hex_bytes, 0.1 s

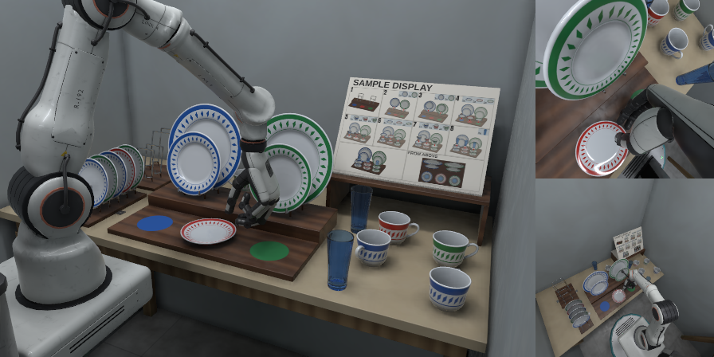R -76 514 1111, -60 79 15, 77 61 -16, 16, tips 21 48 177, 34 85 178, 9 86 178, -15 57 94, -31 56 85. Base. Camera 1367, 0 35 94, 100 -1 0

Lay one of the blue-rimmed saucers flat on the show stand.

8457198477787D974CDF0800800800800800800800800800800800800800800800800800800
